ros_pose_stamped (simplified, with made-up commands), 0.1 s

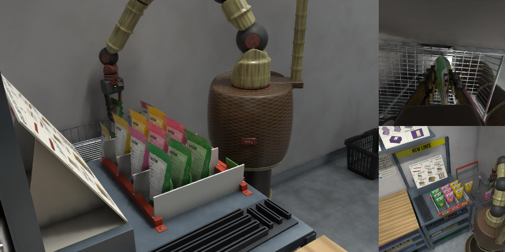R 47 -608 -8, 0 0 -100, -74 67 0, 29. Base. Camera 1493 -22 600, -90 -15 -40, -15 99 -3
pose: {position: {x: 0.0471, y: -0.6077, z: -0.0078}, orientation: {x: -0.404, y: 0.915, z: 0.002, w: 0.000}}
gripper: {position: 0.0287}
base: {forward: 0.0000, left: 0.0000, turn_left: 0.000}

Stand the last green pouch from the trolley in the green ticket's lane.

pose: {position: {x: 0.0470, y: -0.6083, z: 0.0355}, orientation: {x: -0.404, y: 0.915, z: 0.001, w: 0.000}}
gripper: {position: 0.0274}
base: {forward: -0.0001, left: -0.0001, turn_left: 0.000}
